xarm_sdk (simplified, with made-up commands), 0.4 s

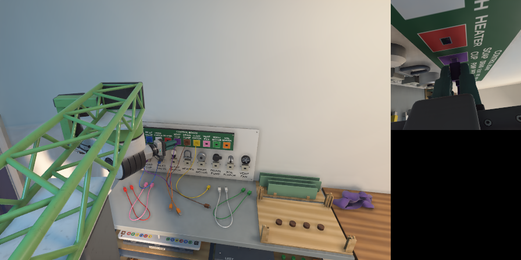R 897 -135 255, 55 -84 0, 0 0 100, 15. Base. Camera -386 -212 930, 91 -4 -42, -4 -100 0
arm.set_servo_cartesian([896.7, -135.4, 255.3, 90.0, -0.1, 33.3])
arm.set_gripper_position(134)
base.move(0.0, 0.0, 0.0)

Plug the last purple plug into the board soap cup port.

arm.set_servo_cartesian([909.5, -137.9, 255.0, 90.0, -0.1, 33.8])
arm.set_gripper_position(0)
base.move(-0.1, 0.0, 0.0)
